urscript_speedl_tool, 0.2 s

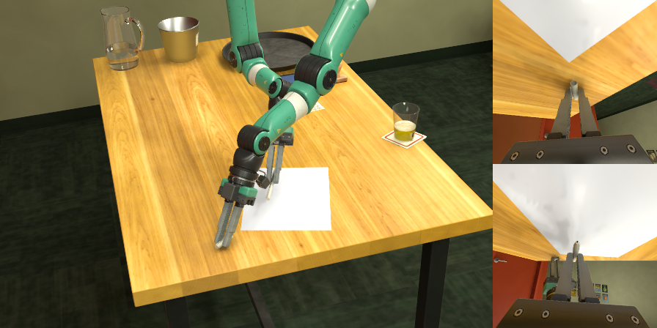R 10 947 1451, -16 62 -77, 98 0 -20, 8. L -113 979 1249, -35 83 -44, 78 -1 -63, 12. Base. Camera 994, -3 53 85, 100 6 0

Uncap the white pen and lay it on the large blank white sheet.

speedl(in_tool([0.051, 0.000, 0.040, -0.02, 0.03, 0.02]), a=5) # right
rq_move(255) # right
speedl(in_tool([-0.001, -0.002, 0.000, 0.00, 0.00, 0.00]), a=5) # left
rq_move(171) # left
set_base([0.000, 0.000, 0.00])
